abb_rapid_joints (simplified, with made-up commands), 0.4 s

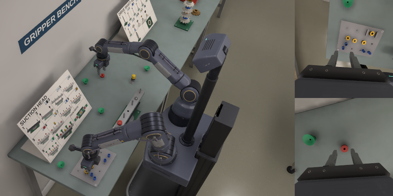R joints -8 63 -19 49 -4 69 7, 653 -216 54, 0 -1 -100, -11 -99 1, 44. L joints 15 8 -19 109 -17 53 -17, 335 428 132, 0 -1 -100, 12 -99 1, 37. Torso joints 540. Base. Camera -67 1016 1571, 19 -60 -77, -90 -43 12
T_ROB_R: MoveAbsJ [-7.6,62.8,-18.6,49.1,-4.2,68.6,6.8], v10, fine, tool0;
T_ROB_R: g_MoveTo 43.9;
T_ROB_L: MoveAbsJ [15.1,7.6,-18.6,109.5,-17.4,53.4,-17.3], v10, fine, tool0;
T_ROB_L: g_MoveTo 37.5;
Set_torso [540.2];
Set_base [0.0,0.0,0.0];

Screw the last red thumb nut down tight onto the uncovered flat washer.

T_ROB_L: MoveAbsJ [14.6,7.7,-19.0,109.4,-17.9,53.5,-13.1], v10, fine, tool0;
Set_base [0.1,0.0,0.0];
